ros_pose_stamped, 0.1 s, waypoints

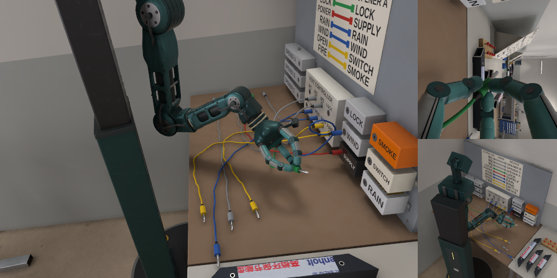R 299 -334 124, 10 -96 -28, -56 -28 78, 12, tips 0 -16 152, 9 5 150, -14 8 152. Base. Camera -55 -872 605, 21 83 -52, 94 -31 -11
pose: {position: {x: 0.2985, y: -0.3343, z: 0.1245}, orientation: {x: 0.772, y: -0.208, z: 0.215, w: 0.561}}
gripper: {position: 0.0117}
thumb: {thumb_x: 0.0000, thumb_y: -0.0161, thumb_z: 0.1524}
index: {index_x: 0.0090, index_y: 0.0052, index_z: 0.1504}
middle: {middle_x: -0.0138, middle_y: 0.0080, middle_z: 0.1522}
base: {forward: 0.0000, left: 0.0000, turn_left: 0.000}

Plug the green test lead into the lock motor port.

pose: {position: {x: 0.3154, y: -0.3154, z: 0.1433}, orientation: {x: 0.774, y: -0.099, z: 0.205, w: 0.590}}
gripper: {position: 0.0000}
thumb: {thumb_x: 0.0000, thumb_y: -0.0122, thumb_z: 0.1507}
index: {index_x: 0.0091, index_y: 0.0054, index_z: 0.1505}
middle: {middle_x: -0.0102, middle_y: 0.0062, middle_z: 0.1511}
base: {forward: -0.0003, left: 0.0000, turn_left: 0.000}
